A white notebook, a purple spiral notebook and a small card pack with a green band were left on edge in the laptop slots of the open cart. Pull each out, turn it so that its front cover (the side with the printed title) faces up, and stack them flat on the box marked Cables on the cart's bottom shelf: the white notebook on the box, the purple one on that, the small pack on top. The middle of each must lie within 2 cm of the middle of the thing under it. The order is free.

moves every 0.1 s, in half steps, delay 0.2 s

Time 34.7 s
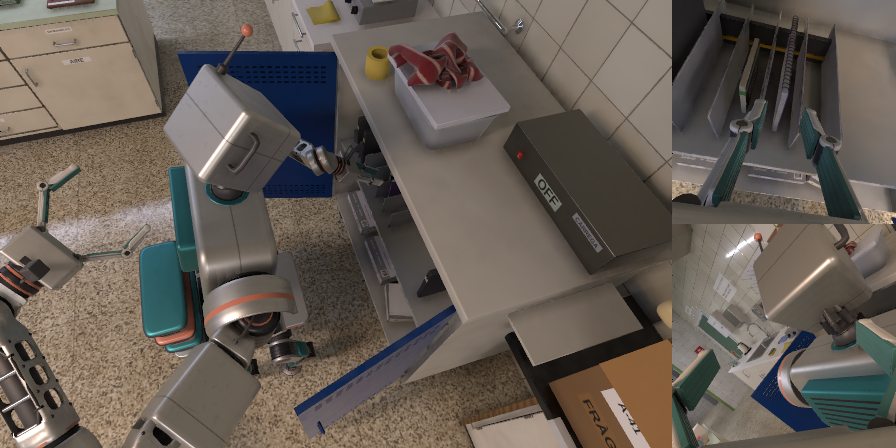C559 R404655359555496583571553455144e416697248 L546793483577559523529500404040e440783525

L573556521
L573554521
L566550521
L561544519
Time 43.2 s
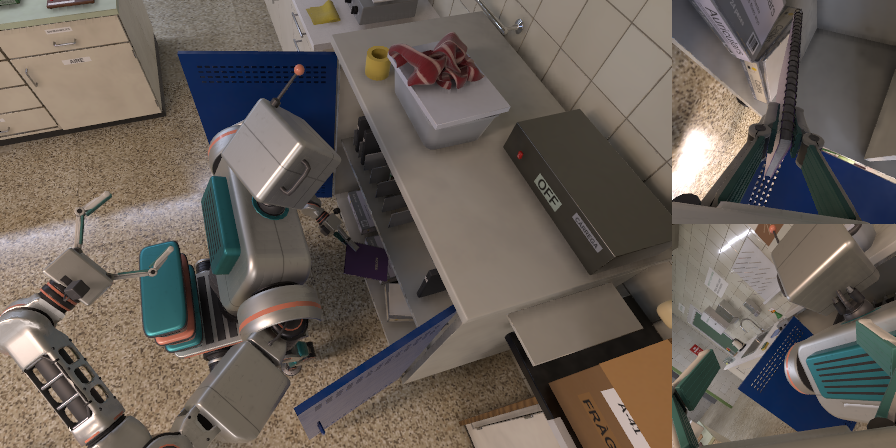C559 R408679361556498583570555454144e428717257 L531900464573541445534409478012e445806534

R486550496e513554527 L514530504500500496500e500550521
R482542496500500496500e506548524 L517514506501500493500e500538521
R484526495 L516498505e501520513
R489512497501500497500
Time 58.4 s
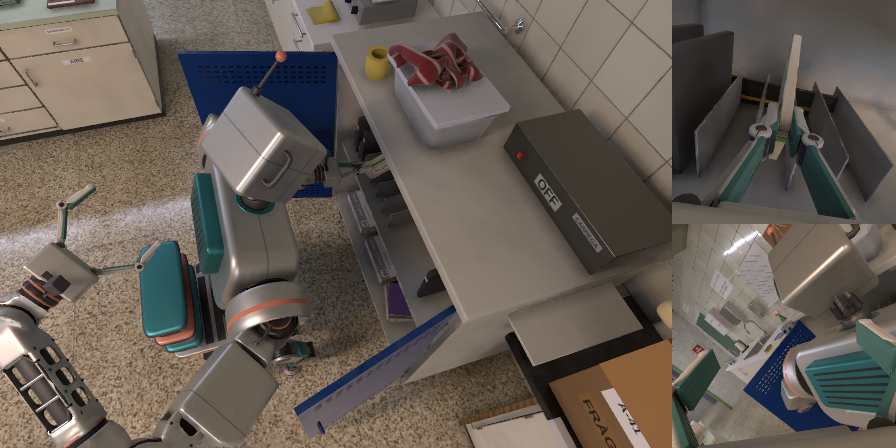C559 R404669359555496583571553455144e422710253 L537801500596510528528498404011e406795530

L408510457470514475500
L401524452466520480500e410440502
L400536450465524483500e424430512
L404550450465528490500
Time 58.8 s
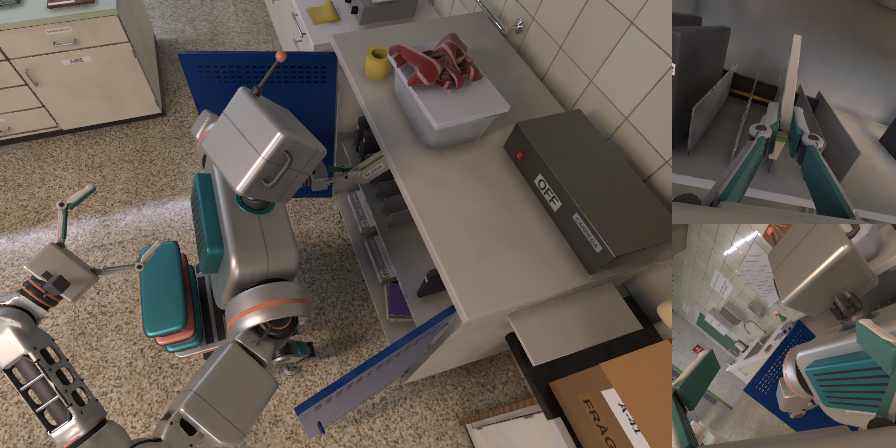C559 R404669359555496583571553455144e422710253 L521803493598502518518478404011e392788529

L412566452466530496500
L426580456468532504500
L437590460470532512500
L451598465471532518500
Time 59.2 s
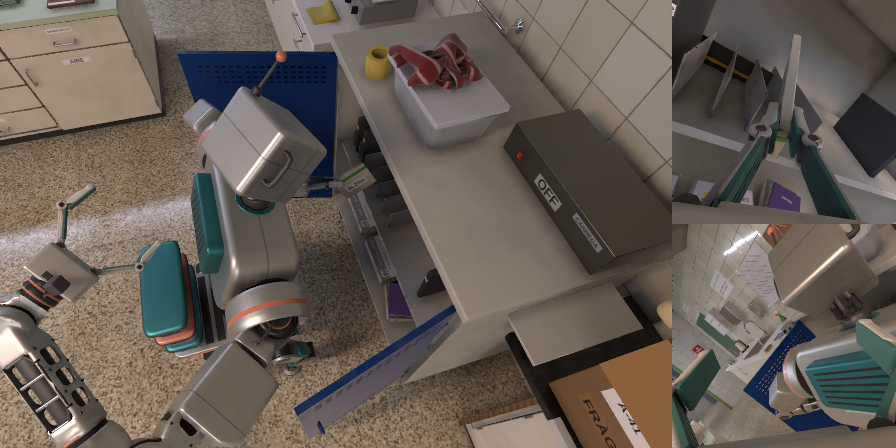C559 R404669359555496583571553455144e422710253 L507814485600502500501459409011e384776533

L462602468471530523500
L477606471472526527500
L489608472473524531500
L502606474474522532500
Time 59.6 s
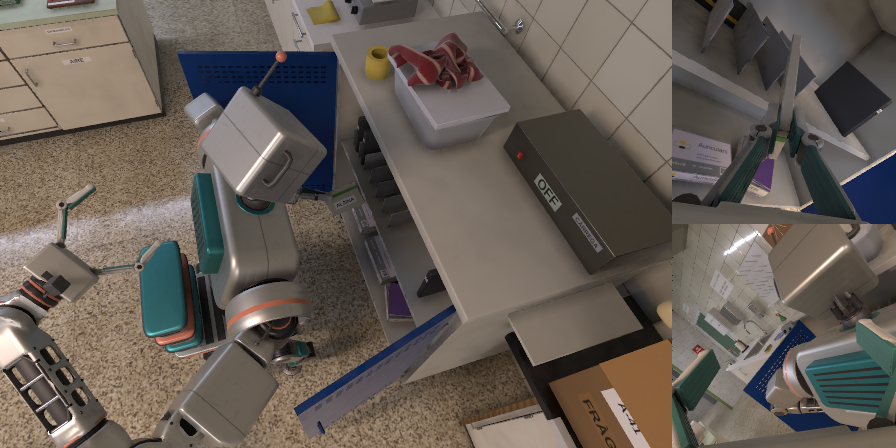C559 R404669359555496583571553455144e422711253 L501829479598512484493446416011e386773536

L512606475474520535500
L520604475474518535500
L529602475472516536500
L538598474472512536500
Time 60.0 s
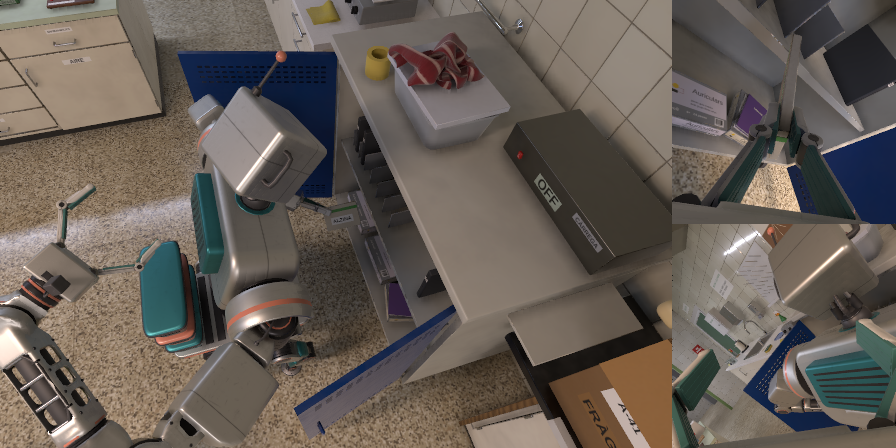C559 R404669359555496583571553455144e422711253 L502847475592526470495432427011e391777536

L548596476470510537500
L558592473469506535500
L567588472469504535500
L578584471468502533500
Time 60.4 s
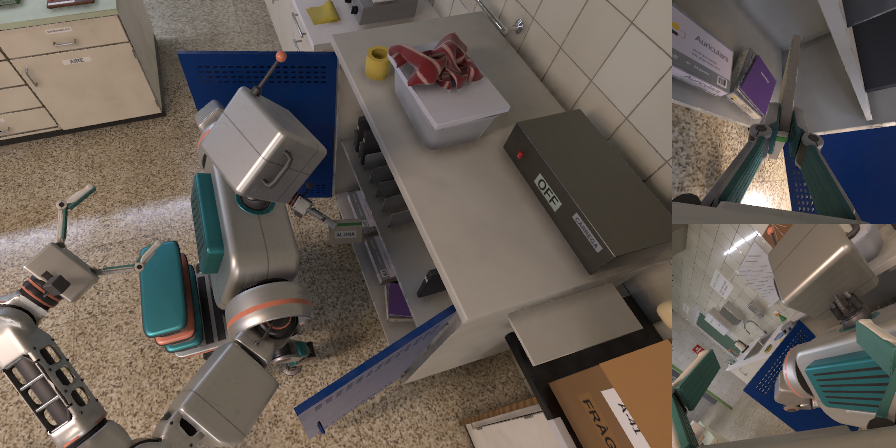C559 R404669359555496583571553455144e422711253 L510864470583537458506420440011e402786535

L586578469467500532500
L596572468464496529500
L603564466463494527500
L597552469466492521500
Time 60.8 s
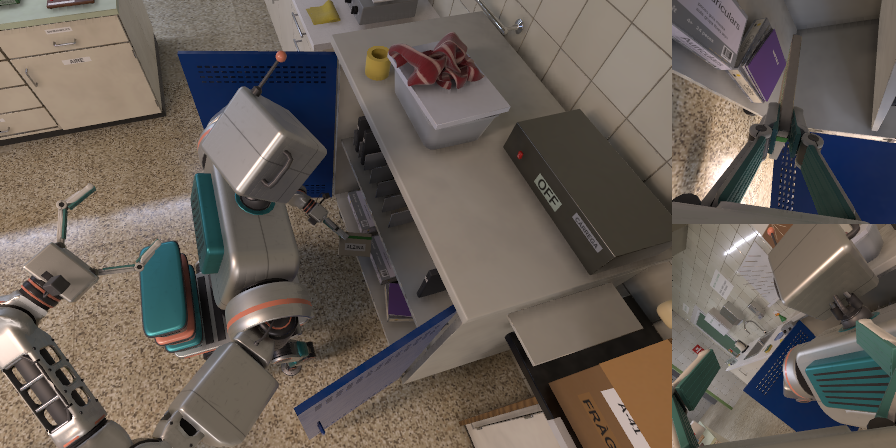C559 R404669359555496583571553455144e422711253 L523878465575543450521412457011e424793535

L586538473470492516500
L554522482
L527510492
hold
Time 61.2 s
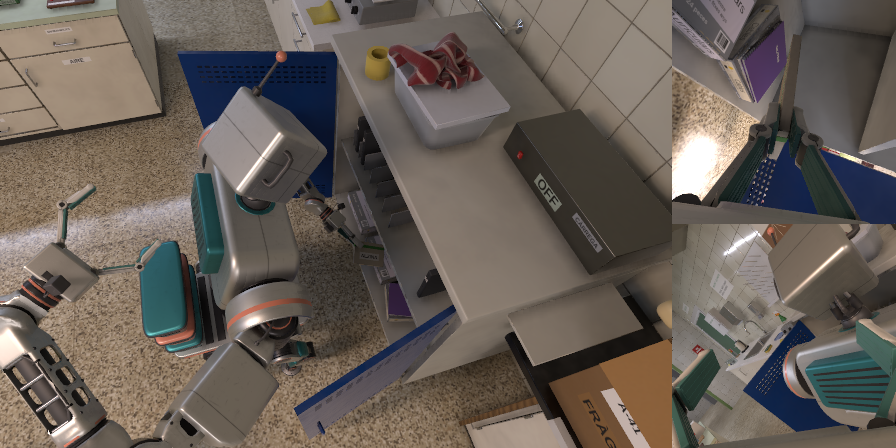C559 R404669359555496583571553455144e422711253 L539885459573541445532409475011e444797530

hold
L502498499498500501500
hold
hold
hold
